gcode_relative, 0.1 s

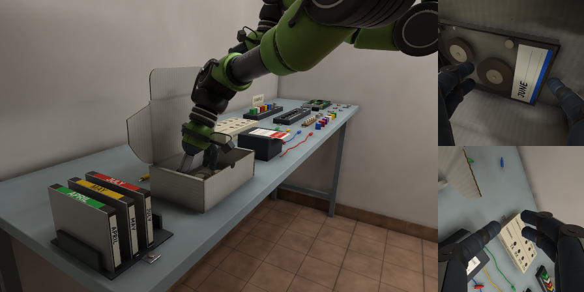R 602 -212 262, 72 0 -69, 66 -32 68, 24, tips 0 -21 146, 12 20 147, -12 20 147. L 567 15 33, 23 -24 -94, 0 97 -24, 91, tips 0 55 145, 12 -53 147, -12 -53 147. Camera 171 544 315, 51 -81 -30, -84 -54 1

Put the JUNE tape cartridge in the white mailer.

T1 G91 G1 X0.0 Y0.0 Z0.0 A0.0 B0.0 C0.0 S24.5
T2 G91 G1 X0.0 Y0.0 Z0.0 A0.0 B0.0 C0.0 S94.6
